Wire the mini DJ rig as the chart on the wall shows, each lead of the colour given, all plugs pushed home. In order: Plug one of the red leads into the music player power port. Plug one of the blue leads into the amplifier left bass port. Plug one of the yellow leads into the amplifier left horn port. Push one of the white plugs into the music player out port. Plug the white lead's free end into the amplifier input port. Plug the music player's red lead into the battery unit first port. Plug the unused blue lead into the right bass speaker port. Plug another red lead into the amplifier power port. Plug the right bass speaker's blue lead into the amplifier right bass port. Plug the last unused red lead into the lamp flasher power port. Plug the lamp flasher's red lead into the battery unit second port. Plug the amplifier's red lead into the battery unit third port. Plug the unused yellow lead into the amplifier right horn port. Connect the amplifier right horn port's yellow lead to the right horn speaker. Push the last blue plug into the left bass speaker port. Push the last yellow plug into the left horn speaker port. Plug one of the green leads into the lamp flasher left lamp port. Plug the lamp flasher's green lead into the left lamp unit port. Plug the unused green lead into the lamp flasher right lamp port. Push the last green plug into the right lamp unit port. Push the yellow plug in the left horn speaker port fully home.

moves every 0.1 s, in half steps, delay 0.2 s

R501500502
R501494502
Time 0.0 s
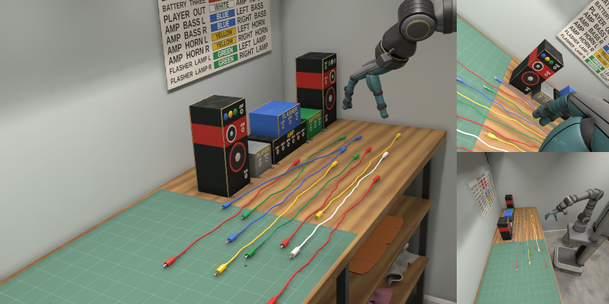C521 R562581523500600500441500580081t513490603i518589604m503590605e656536484

R501480502e500482500
R500466503e500466500
R500458503e500454500
R500464503e500460500
hold
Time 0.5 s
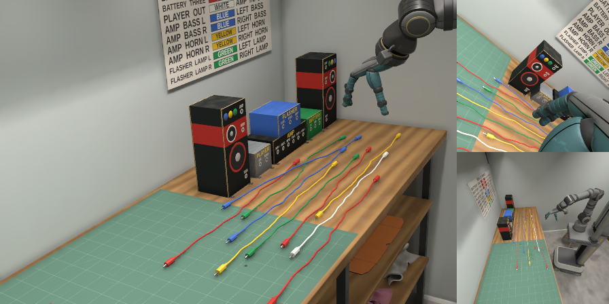C521 R562579523500600500441500580081t513490603i518589604m503590605e656534484

hold
hold
hold
hold
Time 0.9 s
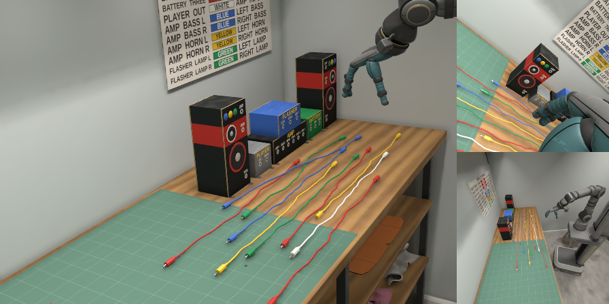C521 R562575523500600500441500580081t513490603i518589604m503590605e656529484

Ri499500500m500489500
Ri497500500m500467492
Ri496500500m501452473
Ri496500500m502459461
Rm502478465
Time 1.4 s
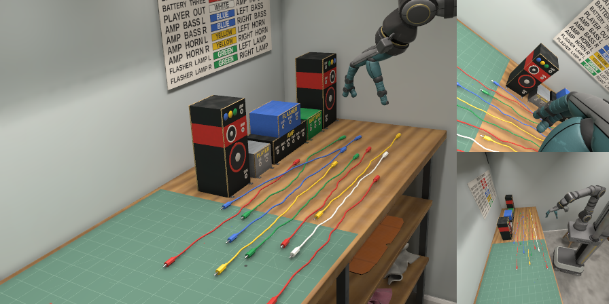C521 R562574523500600500441500580076t513490603i516589604m503568602e656529484

hold
Rm500499493
Rm500500498
B502501500
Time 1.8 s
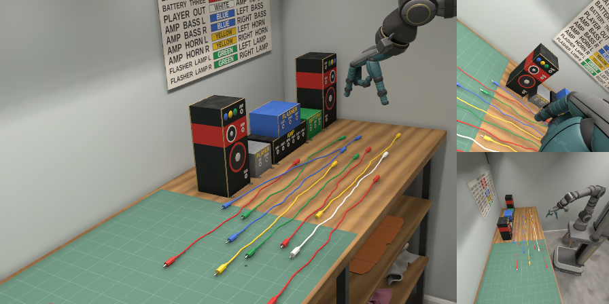C521 R562574523500600500441500580060t513490603i513588604m505537564e656529484

B511506500
B525514500
B539521500
B547525500
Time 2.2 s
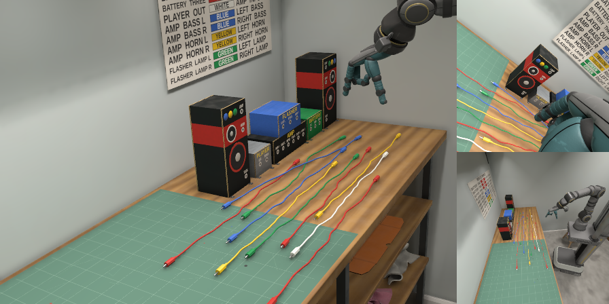C521 R560574524500600500441499580060t513489603i513588604m505537563e654529485

B548526500
R503498500 B544524500
B536519500
B523512500
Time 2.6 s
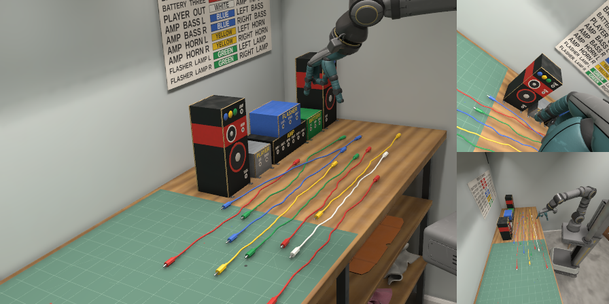C521 R539575533500600500441500580060t513489603i513588604m505537563e636529493

B511503503
B509492513
B517480529
B528470546
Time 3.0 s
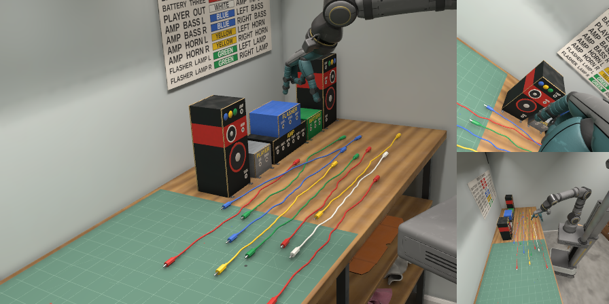C521 R531575537500600500440500580060t513489603i513588604m505537563e626529498

B536463558
B541458565
B542457568
B540460564
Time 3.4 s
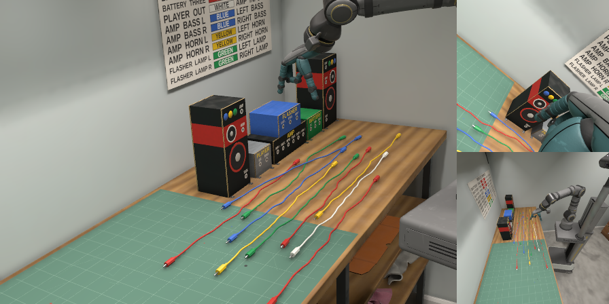C521 R528574540500600500430500571060t513489603i513588604m505537563e627529512

B534466555
B526474542
B515484525
hold
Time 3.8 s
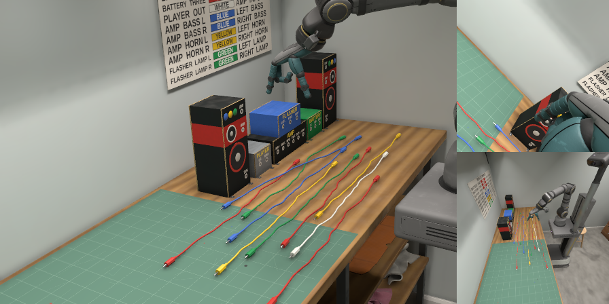C521 R524574543500600500418500558060t513489603i513588604m505537563e625529533

hold
hold
hold
hold
